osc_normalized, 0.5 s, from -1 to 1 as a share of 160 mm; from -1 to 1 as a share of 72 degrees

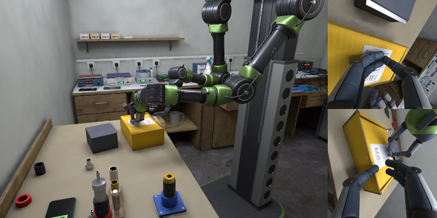R 513 -140 113, 88 17 -44, 47 -21 86, 13, tips 0 -16 145, 12 15 146, -12 14 146. L 629 -127 99, 7 -50 -86, 13 -85 50, 0, tips 0 6 144, 12 -5 145, -12 -4 145. Base. Camera 980 751 485, -47 -81 -34, -86 50 0

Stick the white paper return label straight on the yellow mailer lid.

[-0.313, 0.036, 0.231, -0.009, -0.054, -0.001, 0.78, 0.000, 0.000, 0.000, 0.000, 0.000, 0.000, 0.000, 0.000, 0.000, -0.145, 0.022, -0.088, 0.001, -0.001, -0.003, 1.00, 0.000, -0.053, -0.024, 0.000, 0.046, -0.024, 0.000, 0.044, -0.017, 0.000, 0.000, 0.000]
